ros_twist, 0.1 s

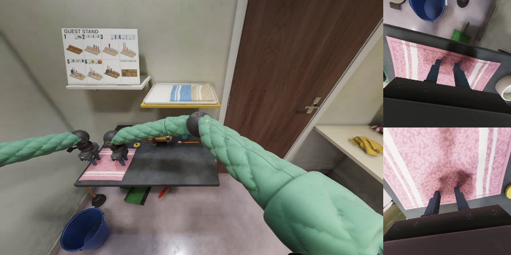R 735 348 16, 0 0 -100, 99 -13 0, 34. L 764 530 17, 0 0 -100, 99 -14 0, 32. Base. Head -9 37. Camera 152 -4 709, 78 -12 -61, -15 -99 1

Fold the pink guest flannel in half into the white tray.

right_twist: {linear: {x: -0.004, y: -0.002, z: -0.006}, angular: {x: 0.00, y: 0.00, z: 0.00}}
right_gripper: {position: 0.031}
left_twist: {linear: {x: -0.002, y: -0.001, z: -0.005}, angular: {x: 0.00, y: 0.00, z: 0.00}}
left_gripper: {position: 0.033}
cmd_vel: {linear: {x: 0.000, y: 0.000}, angular: {z: 0.00}}
head: {pan: 0.00, tilt: 0.00}
